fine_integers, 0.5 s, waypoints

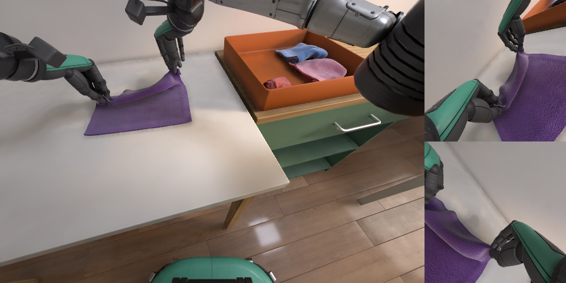R 692 119 855, 7 4 -100, 76 64 8, 0, tips 15 40 124, 16 57 125, 4 53 126, -13 48 122, -27 50 109. L 571 284 839, 13 -3 -99, -99 11 -13, 0, tips 15 -39 126, 22 -54 126, 2 -52 126, -12 -47 122, -28 -49 110. Base. Head 0 32. Camera 245 0 1087, 59 0 -80, 0 -100 0
69179,11900,85459,13072,28061,1010,0,1471,3987,12404,1645,5658,12544,424,5255,12625,-1252,4806,12208,-2702,5025,10945,57066,28432,83908,-20407,22810,-1686,0,1458,-3905,12553,2194,-5389,12645,195,-5194,12638,-1229,-4714,12166,-2795,-4883,10961,0,0,0,-14,5588

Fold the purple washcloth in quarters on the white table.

68659,11905,85364,13092,28108,828,0,1937,7399,10584,1967,3705,11688,500,4142,12028,-1251,4808,12206,-2703,5028,10945,56212,28187,83302,-20699,23127,-971,0,2000,-7820,10523,1880,-3204,11642,484,-3952,11969,-1228,-4785,12164,-2767,-4919,10959,5,1,-5,-7,5588
